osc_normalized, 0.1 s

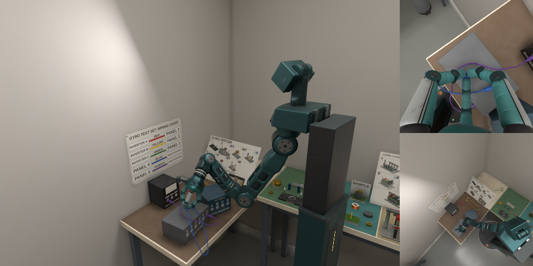R 374 351 161, 19 41 -89, 59 -77 -23, 8, tips 0 -10 148, 10 6 149, -13 8 151. Base. Camera -456 961 867, 72 -62 -31, -67 -75 -4

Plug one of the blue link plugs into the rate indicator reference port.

[0.027, -0.034, -0.039, -0.070, 0.033, -0.038, 1.00, 0.000, 0.000, 0.000, 0.000, 0.000, 0.000, 0.000, 0.000, 0.000, 0.000, 0.000, 0.000]
